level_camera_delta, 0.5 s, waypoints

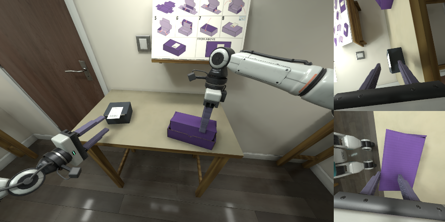R 156 353 326, -6 98 -17, 34 18 92, 60. L -289 375 346, 33 14 93, -5 99 -13, 60. Base. Camera 459, 0 65 76, 100 0 0

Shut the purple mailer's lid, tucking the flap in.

R499502497497500501516 L500501500 B500500500
